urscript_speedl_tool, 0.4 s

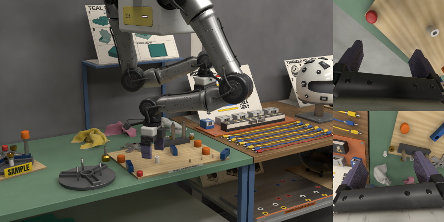R 164 451 1976, 1 100 6, -63 5 -77, 94. L -62 573 1637, 0 100 0, 42 0 91, 94. Base. Camera 672, 0 25 97, 100 2 0

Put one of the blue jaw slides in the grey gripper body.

speedl(in_tool([0.000, 0.000, 0.000, 0.00, 0.00, 0.00]), a=5) # right
rq_move(0) # right
speedl(in_tool([0.000, 0.000, 0.000, 0.00, 0.00, 0.00]), a=5) # left
rq_move(0) # left
set_base([-0.190, 0.024, -0.644])
